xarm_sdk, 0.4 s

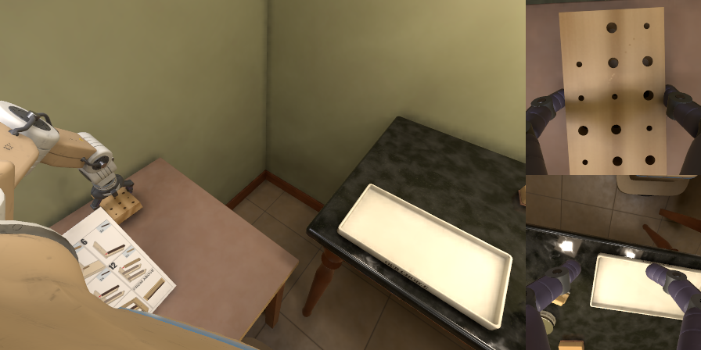R 324 -260 416, 0 0 -100, 0 100 0, 62, tips 0 -40 146, 0 39 146. L 262 728 50, 6 38 -92, 99 -15 0, 82, tips 0 51 146, 0 -48 146. Base. Camera 83 43 738, 57 34 -74, 52 -86 0
right.set_servo_cartesian([324.4, -260.1, 415.6, -179.7, -0.1, 179.8])
right.set_gripper_position(420)
right.move_thumb(0.0, -39.6, 146.2)
right.move_index(0.0, 39.3, 146.3)
left.set_servo_cartesian([261.8, 727.6, 49.7, -179.9, -22.4, 81.2])
left.set_gripper_position(554)
left.move_thumb(0.0, 51.0, 145.8)
left.move_index(0.0, -47.8, 146.3)
base.move(0.0, 0.0, 0.0)

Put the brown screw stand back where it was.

right.set_servo_cartesian([324.6, -260.2, 415.7, -179.7, -0.1, 179.8])
right.set_gripper_position(418)
right.move_index(0.0, 40.0, 146.1)
left.set_servo_cartesian([262.0, 726.6, 29.1, -180.2, -22.6, 81.4])
left.set_gripper_position(456)
left.move_thumb(0.0, 4.1, 134.1)
left.move_index(0.0, 16.5, 119.4)
